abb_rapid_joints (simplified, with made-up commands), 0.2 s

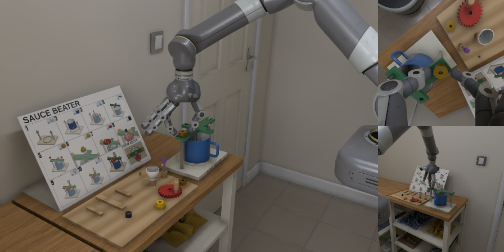R joints 8 43 27 85 -40 67 -50, 678 106 173, 1 0 -100, 56 83 0, 37, tips 0 -32 176, 30 124 157, 0 29 178, -30 124 157. Torso joints 848. Camera -42 1059 669, 54 -75 -38, -80 -60 3
MoveAbsJ [8.0,43.3,26.6,84.6,-39.9,66.9,-50.1], v10, fine, tool0;
g_MoveTo 37.1;
Set_thumb [0.0,-31.5,175.9];
Set_index [30.3,124.3,156.9];
Set_middle [0.0,28.9,178.4];
Set_ring [-30.3,124.4,157.3];
Set_torso [848.1];

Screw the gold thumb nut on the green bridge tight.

MoveAbsJ [10.6,44.4,30.8,84.4,-43.8,68.2,-73.0], v100, fine, tool0;
g_MoveTo 36.5;
Set_thumb [0.0,-31.4,176.0];
Set_index [30.3,124.0,157.3];
Set_middle [0.0,28.7,178.5];
Set_ring [-30.3,124.3,157.8];
